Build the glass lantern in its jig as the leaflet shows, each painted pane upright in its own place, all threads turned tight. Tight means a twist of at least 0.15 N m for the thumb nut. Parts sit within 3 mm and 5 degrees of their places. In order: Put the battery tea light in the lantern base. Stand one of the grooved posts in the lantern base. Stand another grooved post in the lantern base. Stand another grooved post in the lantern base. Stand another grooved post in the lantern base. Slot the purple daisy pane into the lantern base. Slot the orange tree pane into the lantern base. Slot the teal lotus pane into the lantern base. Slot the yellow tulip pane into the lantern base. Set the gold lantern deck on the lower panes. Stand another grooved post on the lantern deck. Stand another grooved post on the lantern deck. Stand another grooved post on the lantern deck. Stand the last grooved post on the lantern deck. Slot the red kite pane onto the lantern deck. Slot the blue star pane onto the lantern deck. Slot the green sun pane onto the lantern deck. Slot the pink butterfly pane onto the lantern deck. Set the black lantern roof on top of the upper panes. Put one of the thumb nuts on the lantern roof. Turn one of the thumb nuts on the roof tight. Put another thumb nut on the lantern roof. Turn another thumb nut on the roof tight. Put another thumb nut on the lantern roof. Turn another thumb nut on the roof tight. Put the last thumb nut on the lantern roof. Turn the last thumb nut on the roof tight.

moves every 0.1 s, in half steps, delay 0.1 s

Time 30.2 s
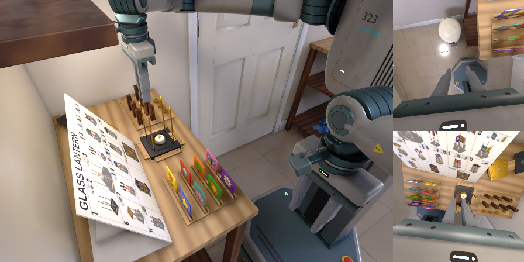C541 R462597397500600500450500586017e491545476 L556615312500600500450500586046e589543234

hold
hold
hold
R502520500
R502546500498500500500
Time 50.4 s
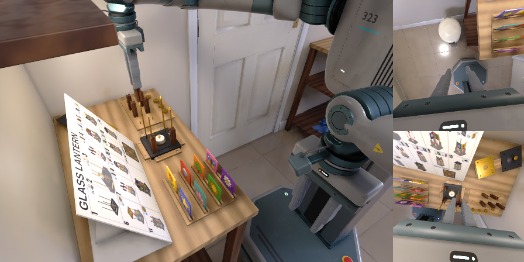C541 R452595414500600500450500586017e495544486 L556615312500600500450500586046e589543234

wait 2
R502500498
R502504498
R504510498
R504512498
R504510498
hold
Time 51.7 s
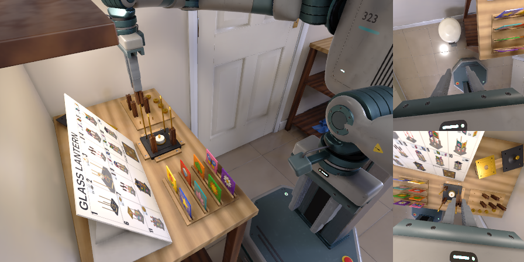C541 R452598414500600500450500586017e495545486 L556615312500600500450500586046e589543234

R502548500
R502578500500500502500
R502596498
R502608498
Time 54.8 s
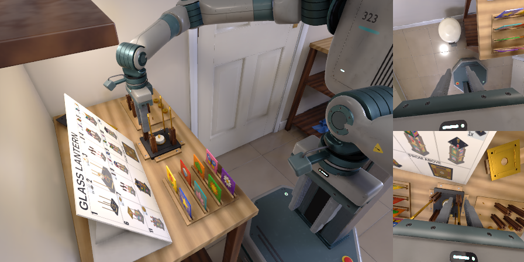C541 R452636413498600500450499587036e497559486 L556615312500600500450501586046e589543234

R504388500
R504370500
R501366506
R487390533500500498500
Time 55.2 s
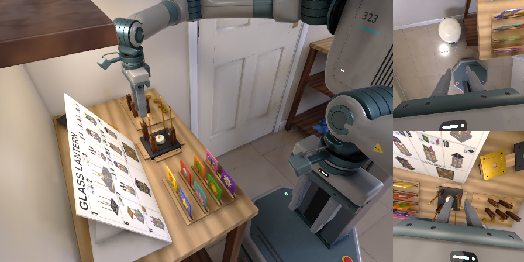C541 R452619414498600500450499587036e497554487 L556615312500600500450501586046e589543234

R470426566e512464527
R458476595e521482538
R451516608e525496540
R451546612500500498500e527510538
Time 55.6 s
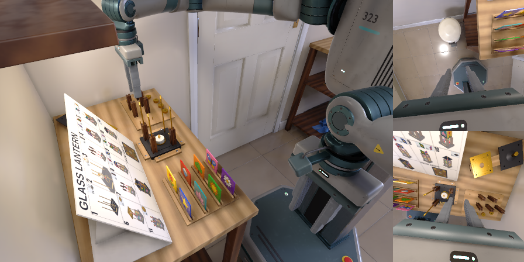C541 R446609427499600500450500587036e500548493 L556615312500600500450500586046e589543234

R449560612e523514532
R451564606e520516526
R456564597e516516519
R468562576
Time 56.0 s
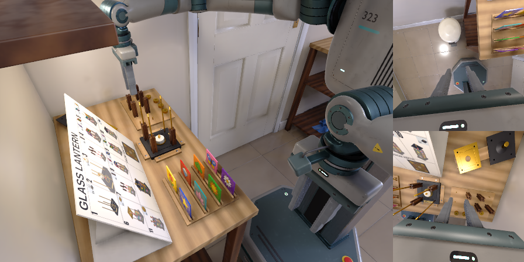C541 R437620445500600499450501587036e504550499 L556615312500600500450500586046e589543234

R480562552
R490558527
R495552512
R500532502
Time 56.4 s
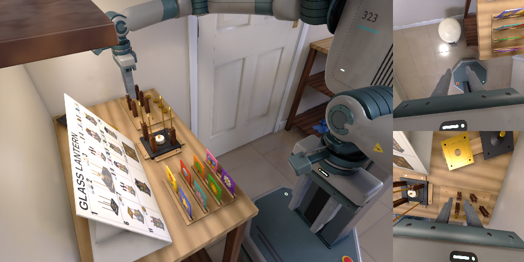C541 R434630452500600500450500587036e505553499 L556615312500600500450500586046e589543234

R502516500
hold
hold
hold
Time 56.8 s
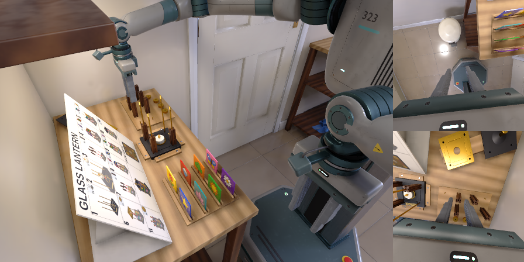C541 R434632452500600500450500587036e505554499 L556615312500600500450501586046e589543234

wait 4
R502496498
hold
hold
R502516498
R504534498
R504546498
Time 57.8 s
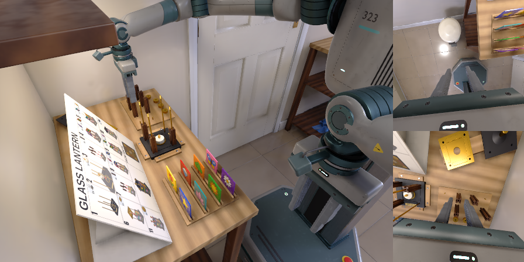C541 R434635452500600500450500587036e505555499 L556615312500600500450500586046e589543234

R504544500
R502528498
hold
hold
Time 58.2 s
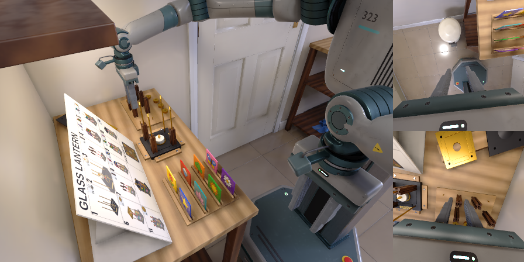C541 R434641452500600500450500587036e504557498 L556615312500600500450501586046e589543234

R502498500
R502498500500500500474
hold
hold
hold
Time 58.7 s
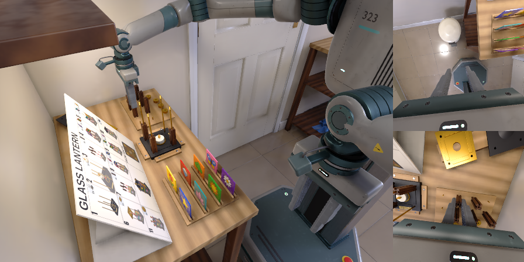C541 R434641452500600500450500587017e504557498 L556615312500600500450501586046e589543234

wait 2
R504474498
R504446498
R504412500
R506388497e498462506
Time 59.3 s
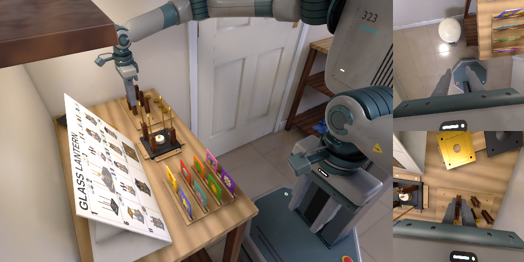C541 R434634452499600500450500587017e505555499 L556615312500600500450501586046e589543234

R519376488e499458508
R534374473e498454506
R554384458e500460506
R569394443e500470504
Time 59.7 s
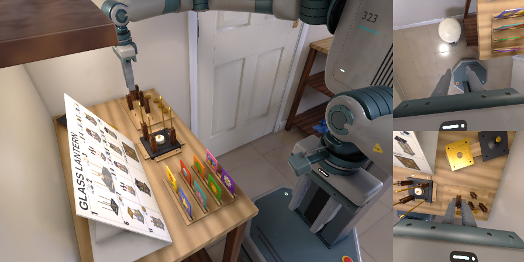C541 R438614448499600500450500587017e506547501 L556615312500600500450501586046e589543234

R580404436
R584410433
R588416429
R590426425
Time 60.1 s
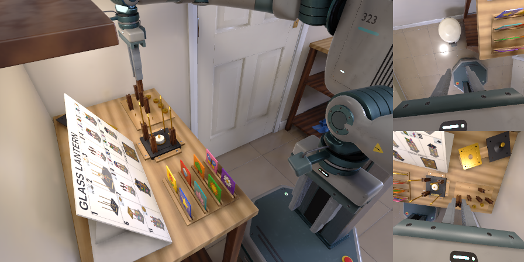C541 R451599437499600500450499587017e506544502 L556615312500600500450501586046e589543234

R592444425
R588466429
R571488442
R550504458
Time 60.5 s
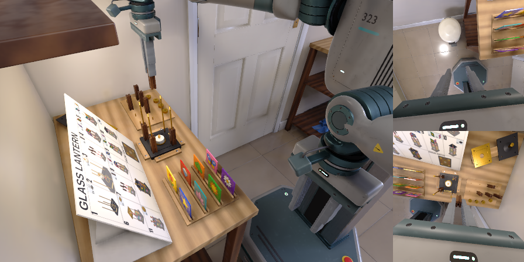C541 R464592427499600500450499587017e505542500 L556615312500600500450501586046e589543234

R530516476
R515520489
R508514495
R504506498
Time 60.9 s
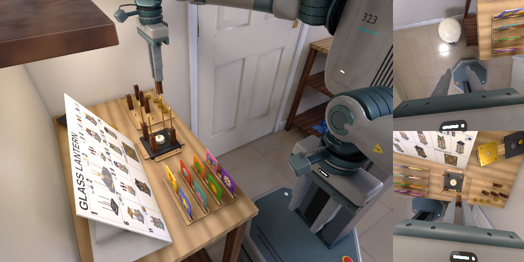C541 R468595423500600500450500587017e503543499 L556615312500600500450501586046e589543234

hold
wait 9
R502500498
R502502500
R502506500
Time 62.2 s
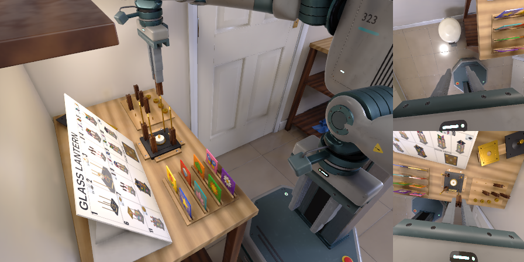C541 R468595423500600500450500587017e503544499 L556615312500600500450500586046e589543234

R504508500
R504508500
R504508500
R502506500498500500500
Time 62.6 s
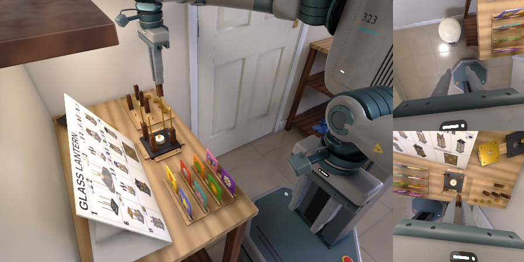C541 R469597423500600500450500587017e504544499 L556615312500600500450500586046e589543234

hold
hold
hold
R502520498e500502500
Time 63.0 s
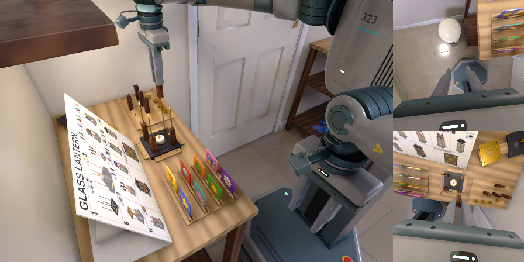C541 R468598423500600499450501587017e504544499 L556615312500600500450501586046e589543234

R502546498
R504578500502500500500
R504598500
R504608500
